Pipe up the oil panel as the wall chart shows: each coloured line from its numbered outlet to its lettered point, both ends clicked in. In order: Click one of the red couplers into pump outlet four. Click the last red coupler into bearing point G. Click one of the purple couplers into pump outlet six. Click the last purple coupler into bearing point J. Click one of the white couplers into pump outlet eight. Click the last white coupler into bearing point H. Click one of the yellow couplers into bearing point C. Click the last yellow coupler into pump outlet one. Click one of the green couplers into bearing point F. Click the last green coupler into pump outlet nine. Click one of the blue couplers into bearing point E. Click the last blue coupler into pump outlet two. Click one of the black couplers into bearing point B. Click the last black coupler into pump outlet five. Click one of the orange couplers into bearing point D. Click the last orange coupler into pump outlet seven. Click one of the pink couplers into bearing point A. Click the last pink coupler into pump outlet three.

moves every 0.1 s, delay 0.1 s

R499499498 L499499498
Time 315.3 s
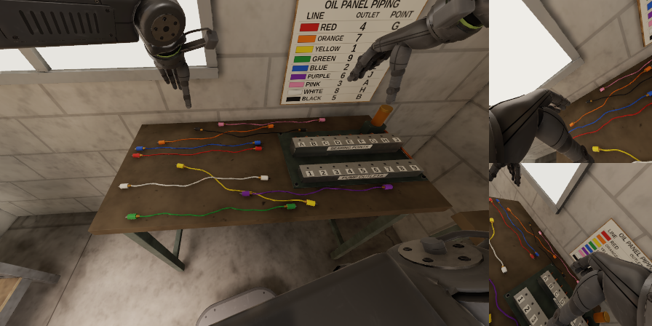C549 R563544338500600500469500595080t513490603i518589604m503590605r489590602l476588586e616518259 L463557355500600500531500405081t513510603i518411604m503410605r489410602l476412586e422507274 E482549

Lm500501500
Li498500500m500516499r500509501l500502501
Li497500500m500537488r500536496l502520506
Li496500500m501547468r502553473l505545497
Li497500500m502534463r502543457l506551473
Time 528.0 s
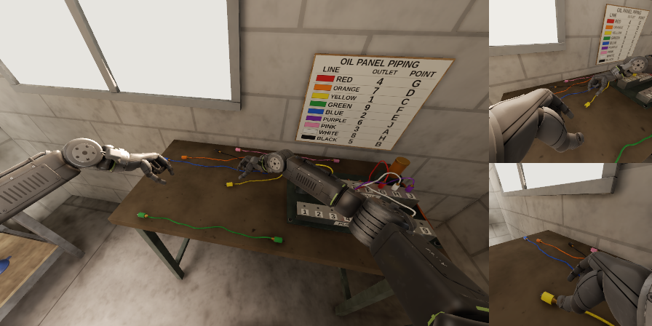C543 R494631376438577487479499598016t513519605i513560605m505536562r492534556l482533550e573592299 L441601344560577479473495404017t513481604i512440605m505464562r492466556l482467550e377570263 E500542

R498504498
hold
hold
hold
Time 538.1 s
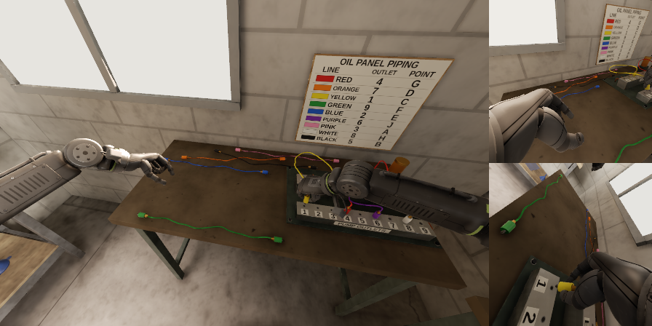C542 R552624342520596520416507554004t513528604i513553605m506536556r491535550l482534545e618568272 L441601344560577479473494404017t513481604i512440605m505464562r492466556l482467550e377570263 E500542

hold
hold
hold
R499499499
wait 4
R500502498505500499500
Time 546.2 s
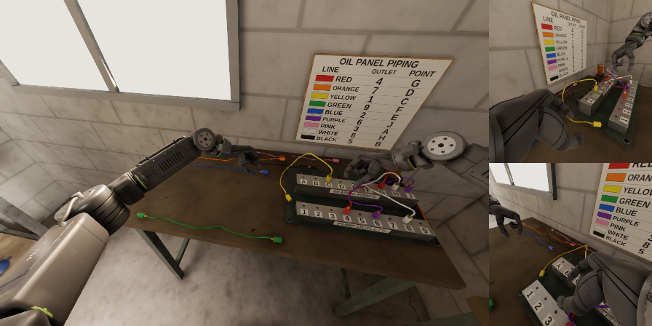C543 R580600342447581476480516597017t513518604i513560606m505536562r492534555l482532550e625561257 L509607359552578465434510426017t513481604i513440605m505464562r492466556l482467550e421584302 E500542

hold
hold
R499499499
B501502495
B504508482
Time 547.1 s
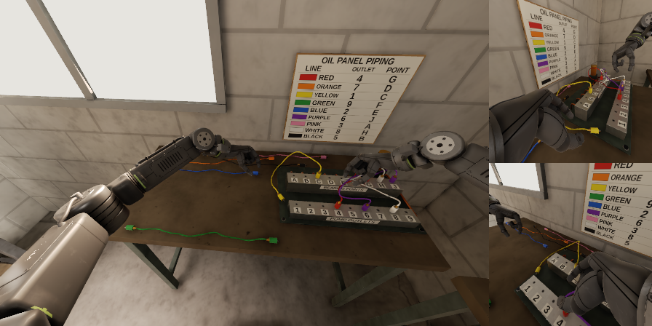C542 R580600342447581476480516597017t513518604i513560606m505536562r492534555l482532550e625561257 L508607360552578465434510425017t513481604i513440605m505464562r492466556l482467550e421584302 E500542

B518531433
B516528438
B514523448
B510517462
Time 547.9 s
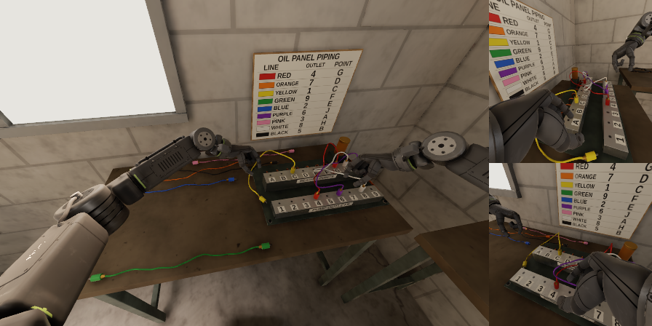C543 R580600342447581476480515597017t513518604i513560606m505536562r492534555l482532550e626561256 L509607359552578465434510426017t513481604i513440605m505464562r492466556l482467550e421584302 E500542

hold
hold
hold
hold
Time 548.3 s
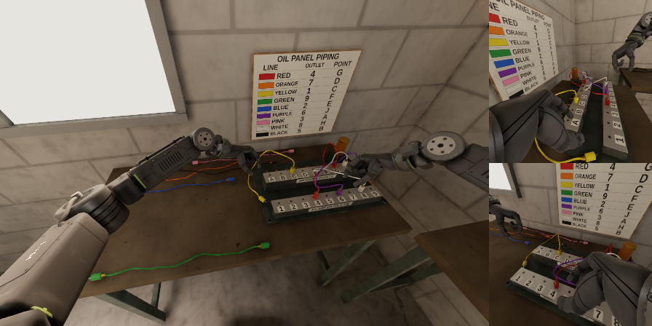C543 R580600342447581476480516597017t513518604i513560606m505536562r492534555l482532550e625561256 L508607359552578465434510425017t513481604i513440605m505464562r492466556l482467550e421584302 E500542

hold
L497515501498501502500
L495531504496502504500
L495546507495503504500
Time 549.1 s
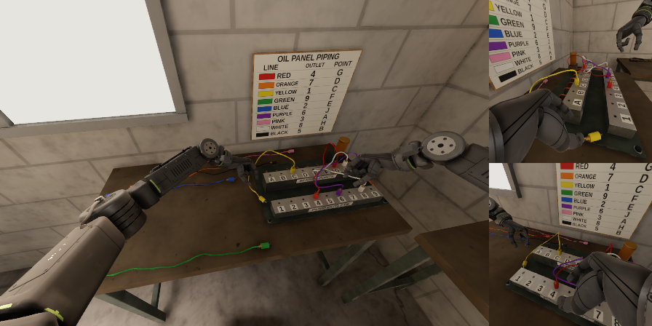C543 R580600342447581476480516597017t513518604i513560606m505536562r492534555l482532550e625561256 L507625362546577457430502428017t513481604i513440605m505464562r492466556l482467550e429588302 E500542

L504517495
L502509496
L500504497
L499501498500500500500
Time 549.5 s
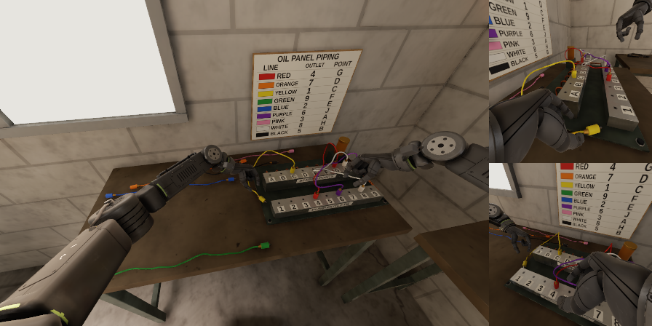C543 R580600342447581476480516597017t513518604i513560606m505536562r492534555l482532550e625561257 L508631361544578456429500429017t513481604i513440605m505464562r492466556l482467550e433591302 E500542

hold
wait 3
L507506494500504500500t500499500i500502500
L514514488500506500500t500495499i500504499m500500499r500500499l500500499
L517520485500506500500t500499500i500501500m500499500r500500499l500501500
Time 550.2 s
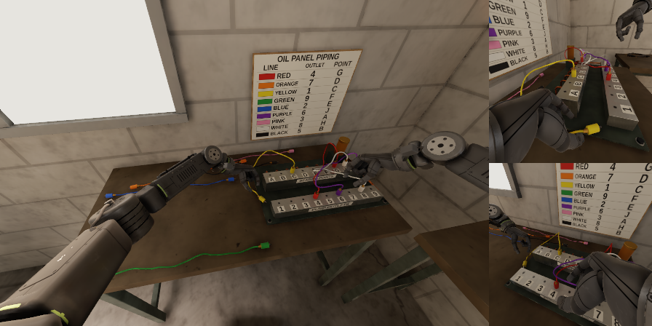C543 R580600342447581476480516597017t513518604i513560606m505536562r492534555l482532550e625561257 L509631361544578455429500430017t513481604i513441605m505464562r492466556l482467550e433591302 E500542

L515522485500504500500t500499500i500501500m500499500l500501500
L510520488t500496499i501505499m500500499l500500499
L505516492t500501500i500499500m500500501r500500501l500499500
L502510495t500497500i500503500m500501500r500499500
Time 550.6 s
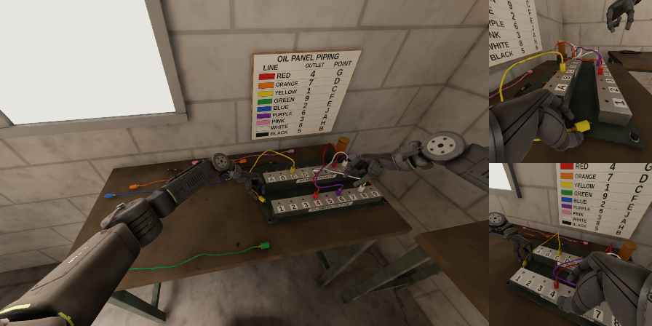C543 R580600342447581476480516597017t513518604i513560606m505536562r492534555l482532550e625561257 L514639356541578452425500434011t513477604i513445604m505463561r492466555l482467549e438595300 E500542

Lt500501501i500499501m500500501r500500501
Lt500499500i500501500
L499502498t500493499i500506499m500500499r500500498l500500499
Lt501488497i501511497m500500497l501500498
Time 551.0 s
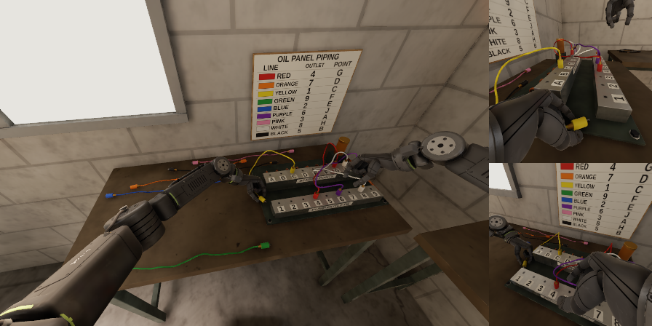C542 R580600342447581476480515597017t513518604i513560606m505536562r492534555l482532550e625561257 L515641356542578453425500434009t513476604i513445605m505463562r492466555l482467550e439596300 E500542

hold
Lt500503501i499497501m500500502r500500502l500500501
Lt500499500i500501500m500500502r500500501l500500501
Lt500494499i500506499m500500499r500500499l500500499
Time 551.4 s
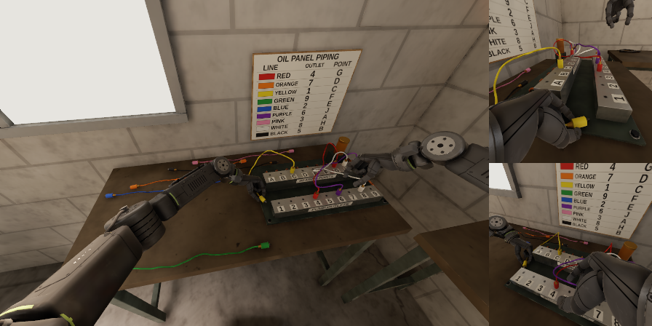C542 R580600342447581476480516597017t513518604i513560606m505536562r492534555l482532550e625561257 L515641356542578453425500434006t513474604i514447604m505464561r492466555l482467549e439596300 E500542

Lt501490497i501508498
Lm500500497r500500498l501500498
Lt501491497i501509497m500500497r500500498l501500498
Lr500500498
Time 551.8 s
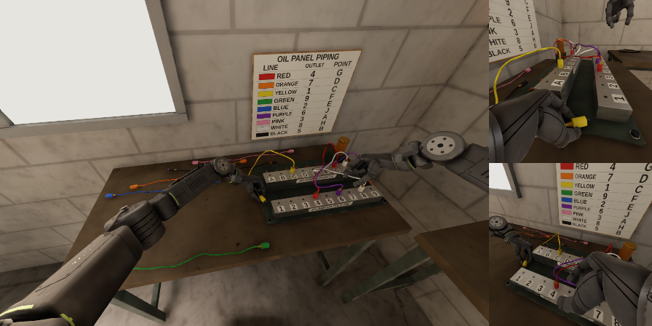C542 R580600342447581476480516597017t513518604i513560606m505536562r492534555l482532550e625561257 L515641356542578453425500434003t513471603i514448604m505463558r492466552l483467547e439596300 E500542

L499501498m500500497r500500498l500500498
Lr500500498l500500498
hold
Lm500500498r500500498l500500498
L498495497502502502500t501493498e495493502
L496482493506504505500i500508498m500499498r500499498l500499499
L495470490511507507500t500495499i500506499
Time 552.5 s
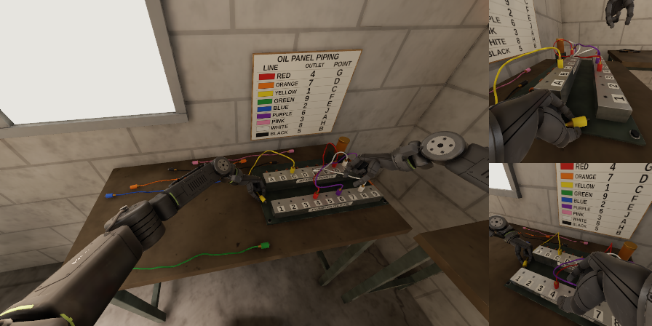C543 R580600342447581476480516597017t513518604i513560606m505536562r492534555l482532550e625561257 L515640355540579453424500435003t513471603i513448604m506463554r492466549l482467544e437594301 E500542

L495465489515509509500t500496499i501505499
L496466490517510509500t500495499i501506498r499499500l500499500
L498470492518511508500t500493498i501508498
L500475493519512507500
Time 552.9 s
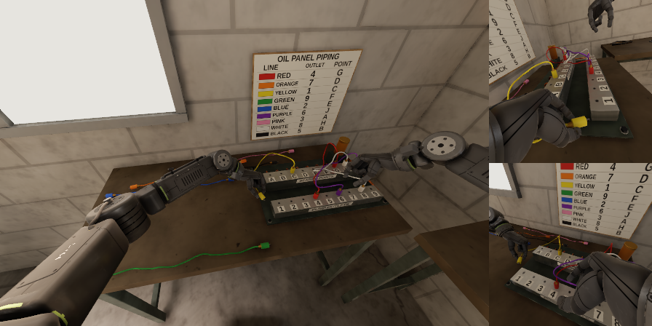C542 R580600342447581476480515597017t513518604i513560606m505536562r492534555l482532550e625561257 L513630353528589464418503443005t513472604i513448605m506463553r492465548l482465543e429588303 E500542

L501478494519512506500r500499499
L501481494519512505500t501494498i501506498
L501483495520512504500t501496499i501503499m500500501r500499500
L502484495520513503500t500497499m500500502r500500502l500501501
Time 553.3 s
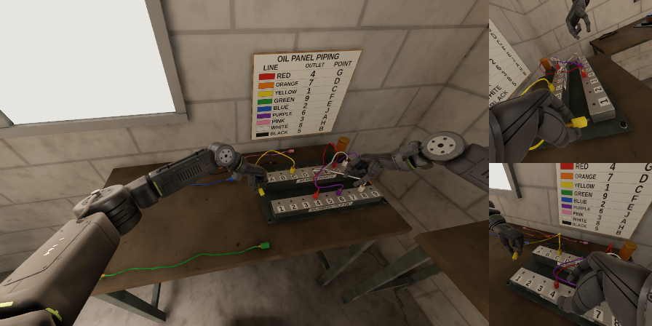C543 R580600342447581476480516597017t513518604i513560606m505536562r492534555l482532550e625561257 L513623351517597482411508456004t513472604i513448605m506463553r492464547l482465543e426584303 E500542

L502485496520512502500m500500503r500501502l500501502
L503486495520512502500t500497500i500504499r500501502
L504487495520511502500m500500502
L505488494521510502500e493493500
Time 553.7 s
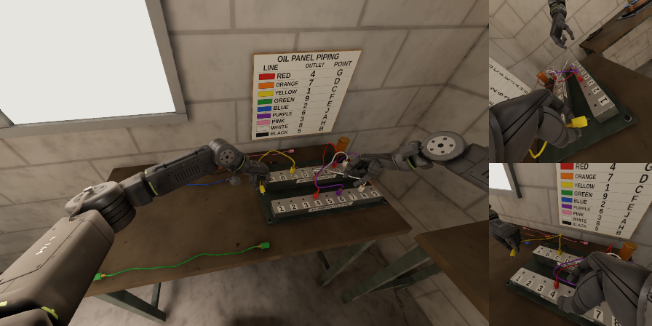C543 R580600342447581476480516597017t513518604i513560606m505536562r492534555l482532550e625561257 L514618351513599503405514472005t512473604i513448605m506463556r492465550l482466545e424582303 E500542

L506488493522508502500
L508489492522506502500
L511490490523504503500
L513492488522502504500
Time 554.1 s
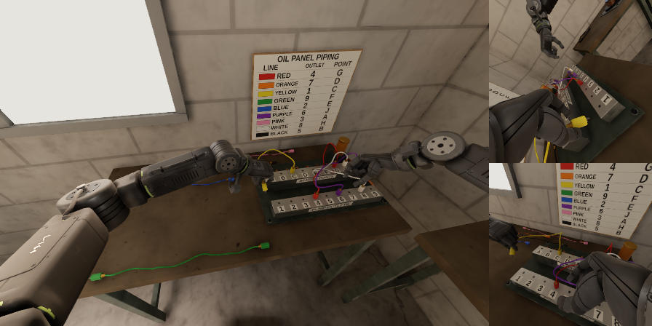C543 R580600342447581476480516597017t513518604i513560606m505536562r492534555l482532550e625561257 L517615350512596527403516484005t512473605i513448605m506463556r492465550l482466545e422581303 E500542

L516494486522499506500
L519496485521497508500
L521499484520494509500
L521505485520493510500
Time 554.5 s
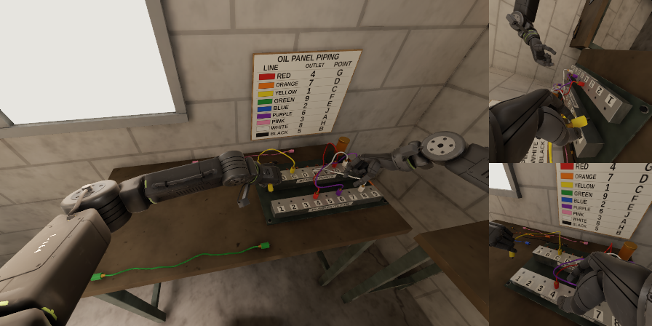C543 R580600342447581476480516597017t513518604i513560606m505536562r492534555l482532550e625561257 L522613347504587550402512487005t513473605i513448605m506463556r492465550l482466545e427583304 E500542

L520512486521494510500
L516517488520496509500
L511522490518498507500
L506522493514500504500
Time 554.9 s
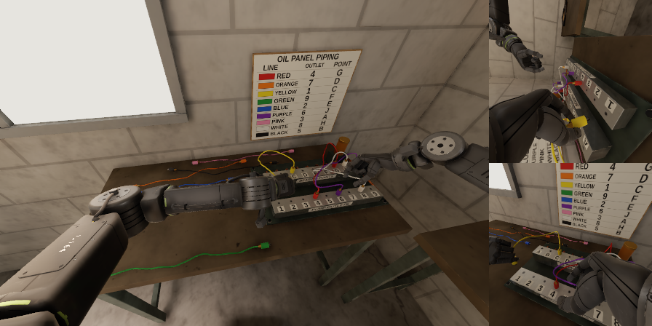C542 R580600342447581476480516597017t513518604i513560606m505536562r492534555l482532550e625561257 L528617343492573568402505483005t513473605i513448605m506463556r492465550l482466545e435589303 E500542

L503520495510501503500
L501515497507501502500
hold
hold
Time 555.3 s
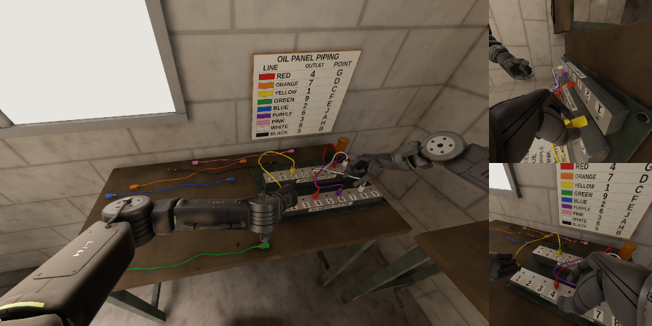C542 R580600342447581476480516597017t513518604i513560606m505536562r492534555l482532550e625561257 L530623342490564576401503484005t513473605i513448605m506463556r492465550l482466545e437593302 E500542

hold
hold
hold
Lt500495498r500500501l501500501
hold
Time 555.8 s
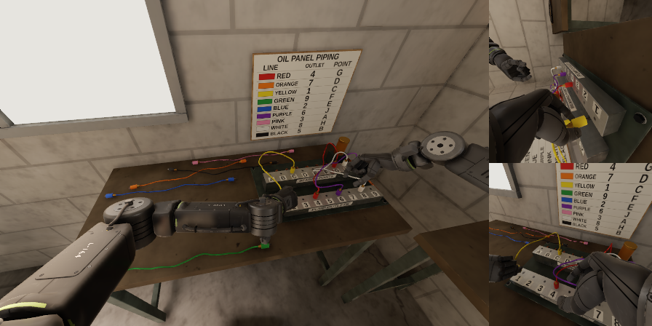C542 R580600342447581476480516597017t513518604i513560606m505536562r492534555l482532550e625561257 L530624342490563577401503484005t513472604i513448605m506463556r492465550l482466545e437593301 E500542

hold
hold
L499501501
L499504503t500496499i501505499
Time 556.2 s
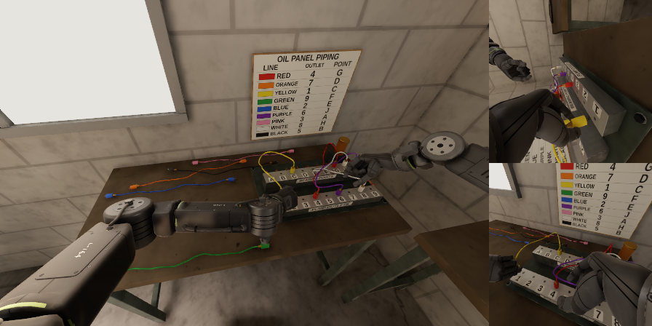C542 R580600342447581476480516597017t513518604i513560606m505536562r492534555l482532550e625561257 L530624342490563577401503484004t513472604i513447605m506463556r492465551l482466546e437593301 E500542

L499506505
L499506505r500500499
L499506504l500500499
L499505502e502499501
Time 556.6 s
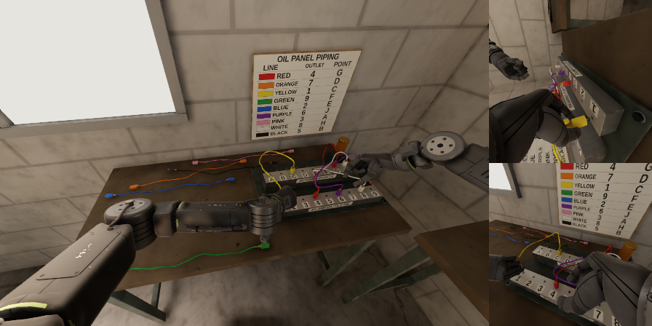C542 R580600342447581476480516597017t513518604i513560606m505536562r492534555l482532550e625561257 L530626344489563577401503484005t513472604i513448605m506463556r492465550l482466546e437594301 E500542

L499505500
L499503500
L499501500494500499500
L499500500487500498500
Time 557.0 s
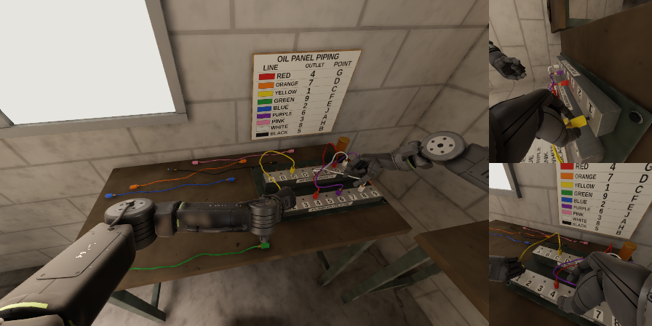C542 R580600342447581476480516597017t513518604i513560606m505536562r492534555l482532550e625561257 L530627345490564576401503484004t512472604i513448605m506463556r492465550l482466545e437593301 E500542

L499498500482501497500
L499498500480501497500
L499498500479501497500
L498498500479501497500
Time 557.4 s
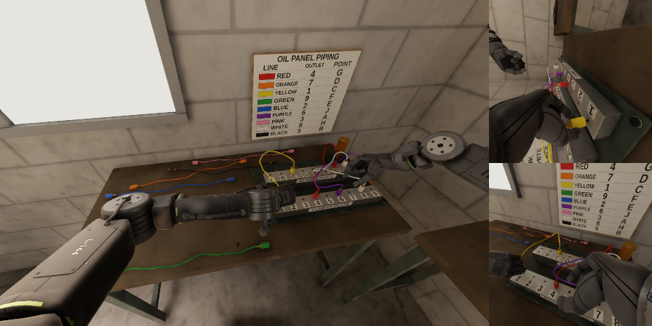C542 R580600342447581476480516597017t513518604i513560606m505536562r492534555l482532550e625561257 L530627345492579560401503484004t512472604i513448605m506463556r492465550l482466545e436589303 E500542

L499497500479501496500
L498497501479500496500
L499498501479500496500
L499498501480500497500
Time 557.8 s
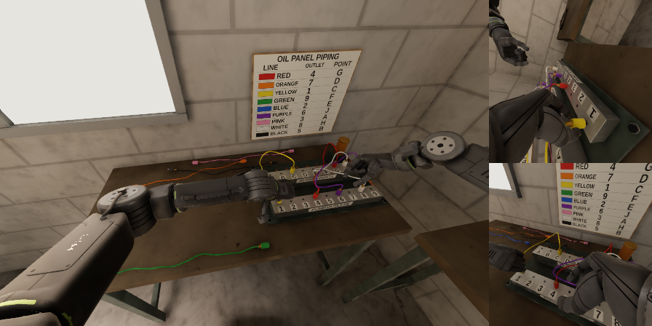C543 R580600342447581476480516597017t513518604i513560606m505536562r492534555l482532550e625561257 L530627344496592539401503484004t512472604i513448605m506463556r492465550l482466545e436586305 E500542

L499498500486501497500
hold
hold
hold
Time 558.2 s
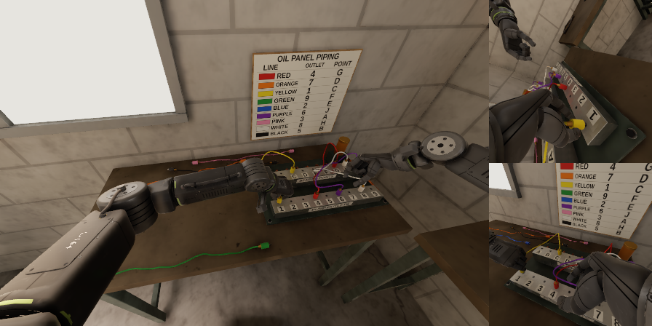C543 R580600342447581476480516597017t513518604i513560606m505536562r492534555l482532550e625561256 L530627344499596528401503484005t511472604i513447605m506463556r492465550l482466545e437585305 E500542

hold
hold
hold
hold
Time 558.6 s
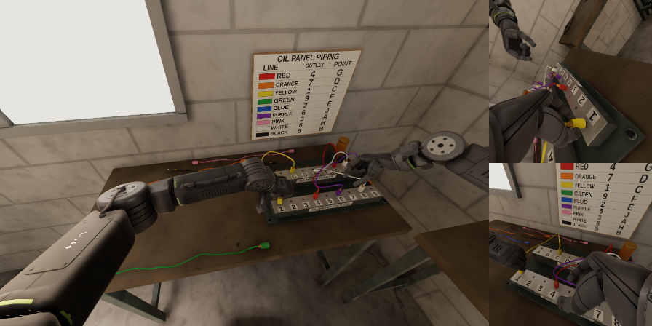C542 R580600342447581476480516597017t513518604i513560606m505536562r492534555l482532550e625561257 L530627344499596528401503484005t512472604i513448605m506463556r492465550l482466545e437585305 E500542

L500499499500499502500
L500500498499499503500t501491498i501509497m500500499
L500501498500500503500t502489497i502511496m500500498r500499498l500499499
L499502498l500499498
L499504499m500500498
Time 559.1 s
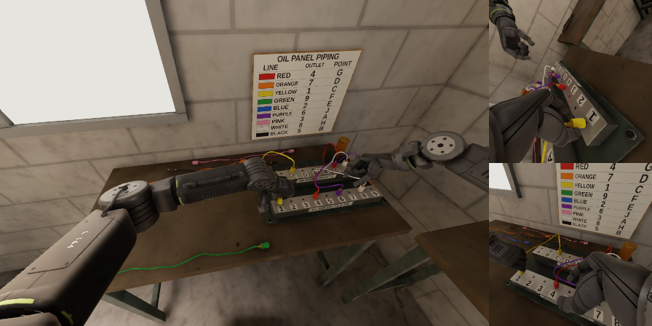C543 R580600342447581476480516597017t513518604i513560606m505536562r492534555l482532550e625561257 L530627344496596527401501484004t512472604i513448605m506463556r492465550l482466545e438584306 E500542

L498506498i501511497r500499498e501498501
L497507498t502486495i501513495m500500498
L496508498t503484494i502516494
Lt503482493i503518493
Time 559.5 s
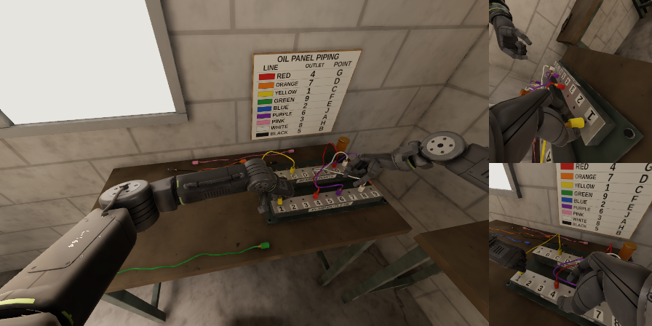C542 R580600342447581476480516597017t513518604i513560606m505536562r492534555l482532550e625561257 L530629344496596528401500484003t511471604i513448605m506463553r492464547l482465543e438584306 E500542

Lt504480492i504520492
Lt502489496i502510496m500499500
Lt500507503i499493503m499501510r500503509l501502507
Lt500503503i499497503
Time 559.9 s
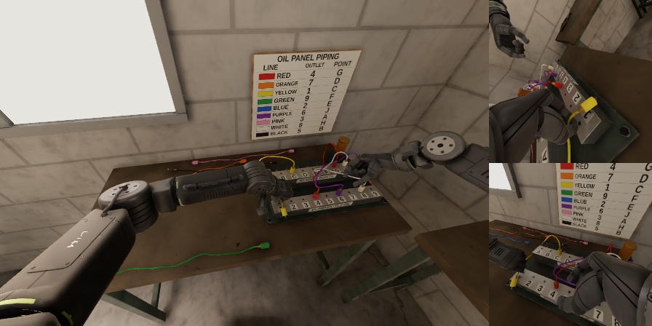C543 R580600342447581476480516597017t513518604i513560606m505536562r492534555l482532550e625561257 L529630344496596527401500484000t512464602i514456603m506462553r492464547l482465543e438584306 E500542

Lt500501502
Lt500497501i500503501
Lt501495500i501505499
Lt500495500i501507499
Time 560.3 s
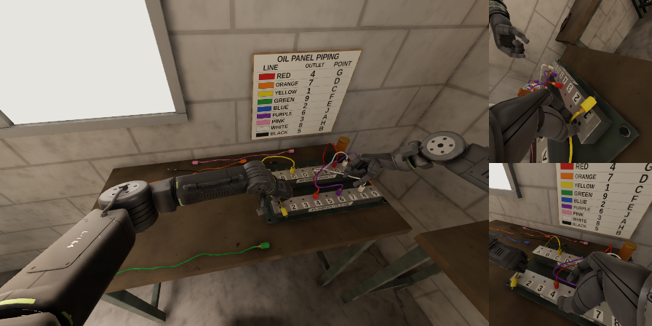C543 R580600342447581476480516597017t513518604i513560606m505536562r492534555l482532550e625561257 L529630344496596527401500484000t512466605i513454606m505464562r492467556l482467550e438584306 E500542

Lt500494499i501506498
hold
hold
hold
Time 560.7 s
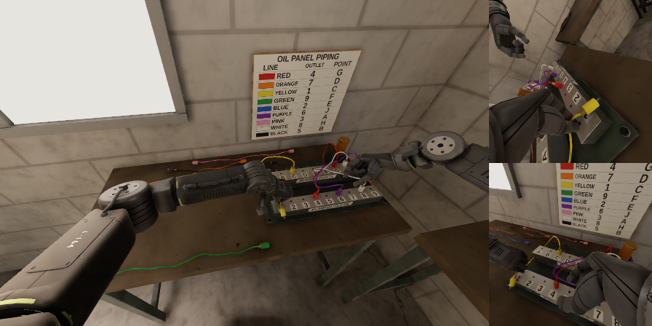C543 R580600342447581476480516597017t513518604i513560606m505536562r492534555l482532550e625561257 L529630344496596527401500484000t512464605i514456606m505464562r492466556l482467550e438584306 E500542

hold
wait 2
Lt501497500
Lt501489496i501509497m500500499r500500499l500500499
Lt503478491i504520491m501500497r500500497l500500498
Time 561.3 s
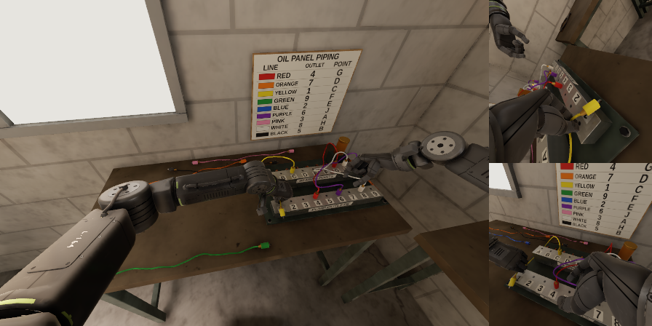C543 R580600342447581476480516597017t513518604i513560606m505536562r492534555l482532550e625561257 L529630344496596527401500484000t512464606i514456605m505464562r492466556l482467550e438584306 E500542

Lt504470485i506527485
Li506528485m500500497r500500497l501500498
Lm500500497l501500498
Lr500500498
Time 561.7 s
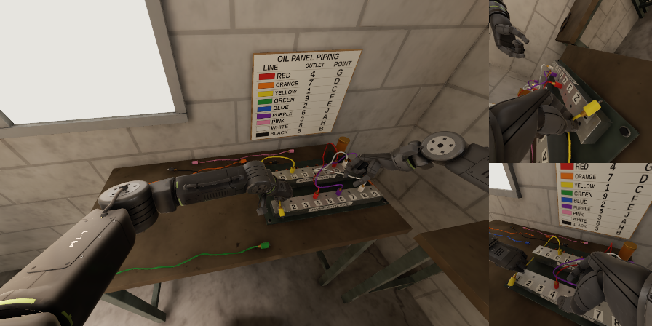C543 R580600342447581476480516597017t513518604i513560606m505536562r492534555l482532550e625561257 L529630344496596527401500484000t510462605i514457606m505464559r492467553l482467548e438584306 E500542

Lt506471486m500500497r500500498l500500498
L498499499498499500500r500500498l500500498
L492495500494498499500m500500497r500500498
L484491501488497498500r500499498l500500498
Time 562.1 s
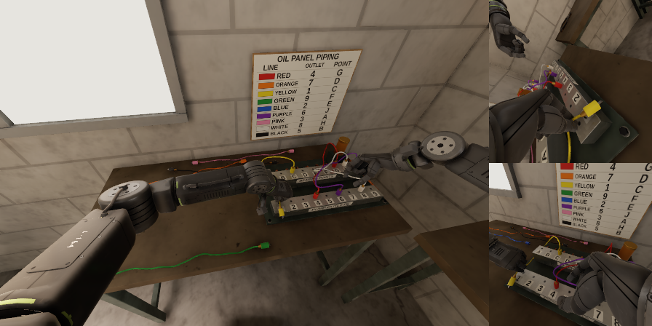C543 R580600342447581476480516597017t513518604i513560606m505536562r492534555l482532550e625561257 L529630344495597525401500483000t510462605i514457606m505463556r492467550l482467545e437584306 E500542

L476490502483496496500m500500498
L471490503480495495500m500500498l500499499
L467494504479494495500r499499499
L466496505478493495500m500499498
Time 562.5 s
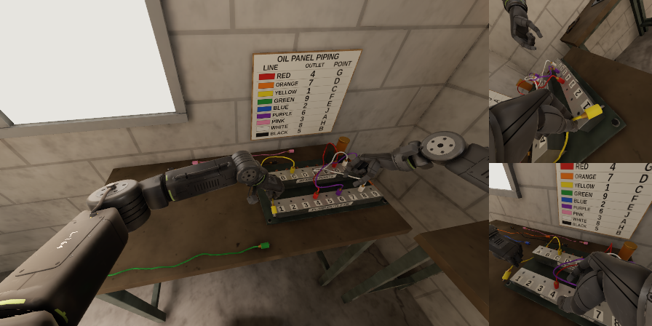C543 R580600342447581476480516597017t513518604i513560606m505536562r492534555l482532550e625561257 L520627344499600504402500478000t510462605i514457606m505463554r492466548l482466544e431583305 E500542

L466500506478493494500l500499499
L467503506478492494500r500499499
L468507507479492493500
L470511507479492493500r500499499
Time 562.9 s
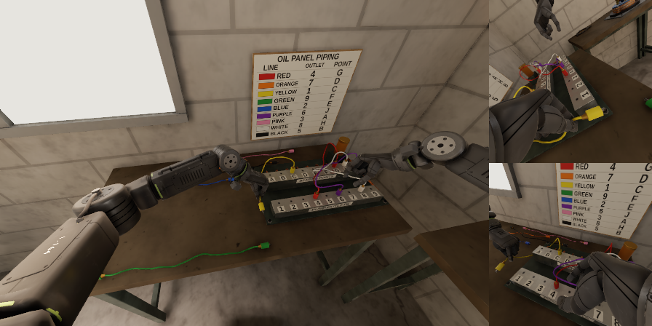C543 R580600342447581476480516597017t513518604i513560606m505536562r492534555l482532550e625561257 L511628346506598482404500470000t510462605i514457605m505462553r491465547l482465543e427585303 E500542

L473515509479492492500
L476519509480492492500
L480524510482493493500
L484526511484493494500
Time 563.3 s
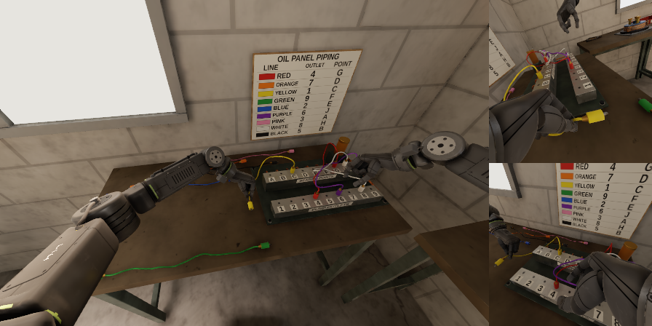C543 R580600342447581476480516597017t513518604i513560606m505536562r492534555l482532550e625561257 L502634349518589458408500461000t510462605i514457605m505462553r491464547l482465543e427590301 E500542

L488524509488495495500
L491520507491496496500
L495513503
hold
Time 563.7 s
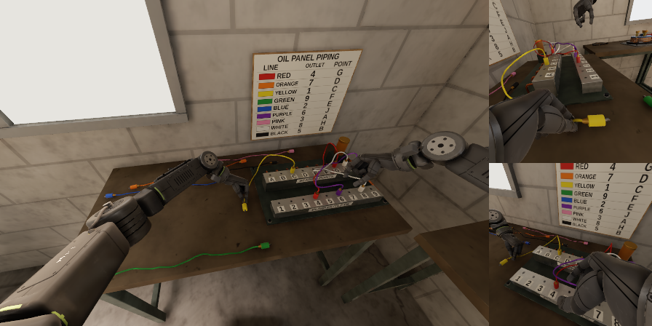C543 R580600342447581476480516597017t513518604i513560606m505536562r492534555l482532550e625561256 L499640351525582449410500456000t510462605i514457605m505462553r491464547l482465543e431592301 E500542

hold
hold
Lt505478491i504520490
Lt504485495i502514494
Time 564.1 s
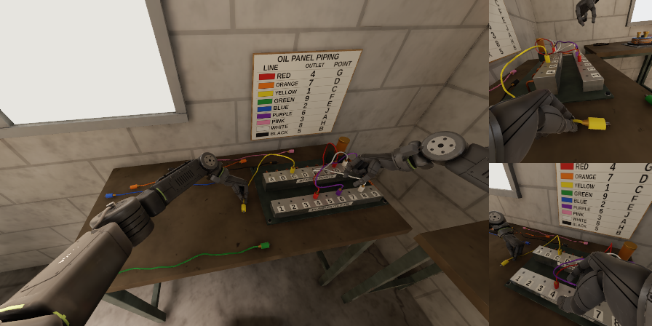C542 R580600342447581476480516597017t513518604i513560606m505536562r492534555l482532550e625561257 L499641351525582448410500456000t509462605i514457605m505462553r491464547l482465543e433593301 E500542

hold
hold
hold
hold
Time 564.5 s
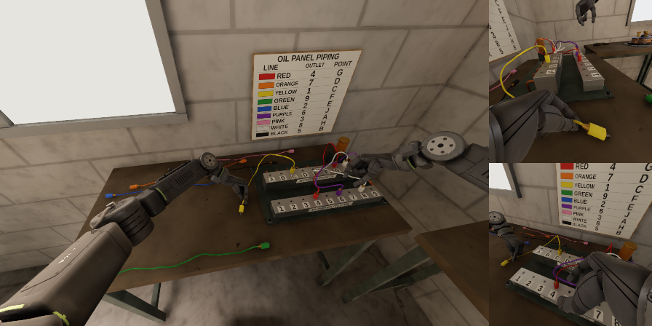C543 R580600342447581476480516597017t513518604i513560606m505536562r492534555l482532550e625561257 L499641351525582449410500456000t511461605i520459605m505461553r491464547l482465543e433593301 E500542

hold
Lt503485494
hold
Lt502493498i496507497m500501502r500500501l500500501
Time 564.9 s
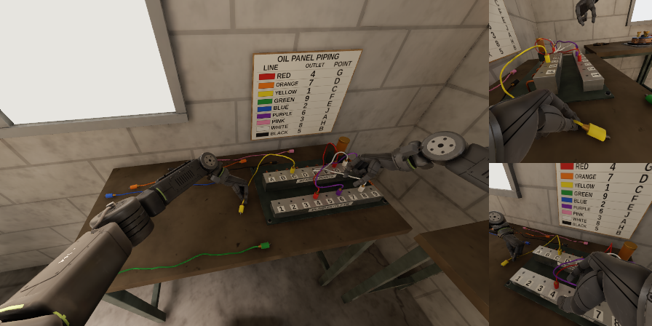C543 R580600342447581476480516597017t513518604i513560606m505536562r492534555l482532550e625561257 L499641351525582449410500456000t511460604i520459605m505461553r491464547l482465543e433593301 E500542

Lt502510501i495495500m500501503r500502505l501501504
Lt502520500i496484500m500501505l501503505
Lt504522500i498481500m500501507r500501506l500501505
Li497485500m500501506r500500504l500500503
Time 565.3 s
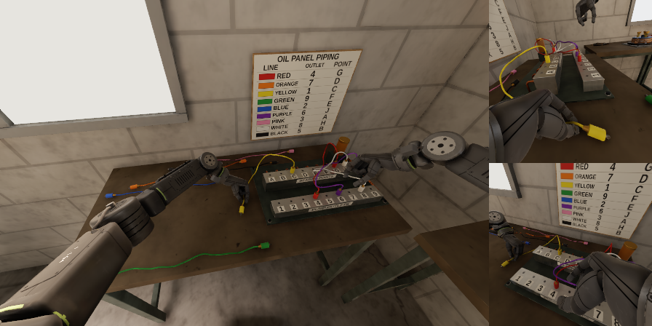C543 R580600342447581476480516597017t513518604i513560606m505536562r492534555l482532550e625561257 L499641351525582449410500456008t512475605i514446605m505463558r492466552l482467548e433593301 E500542

Lt500506500i498494500r500500503l500500502
Lt500501500
Ll500500501
hold
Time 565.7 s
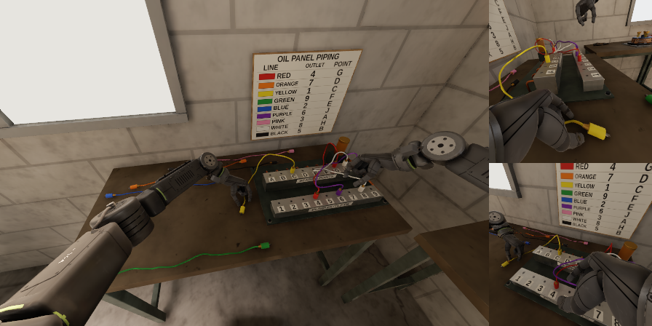C543 R580600342447581476480516597017t513518604i513560606m505536562r492534555l482532550e625561257 L499641351525582449410500456017t513481605i513440605m505464562r492466555l482467550e433593301 E500542

hold
hold
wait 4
L499498499
L498492499500502499500
